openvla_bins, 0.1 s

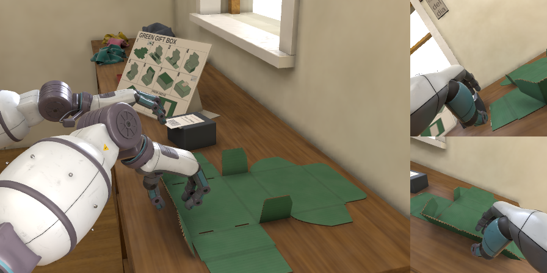R -65 133 921, -3 79 61, 95 -16 26, 37, tips 22 29 153, 30 86 155, 6 87 154. L -153 -22 1193, 62 63 47, -73 69 3, 60, tips 21 -18 153, 30 -99 154, 6 -98 154. Base. Camera 535, -1 -93 -38

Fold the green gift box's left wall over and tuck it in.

128 128 128 128 128 128 55 129 138 126 128 120 126 128 123 127 128 128 128 128 128 128 129 128 128 128 128 128 128 128 128 128 128 128 128
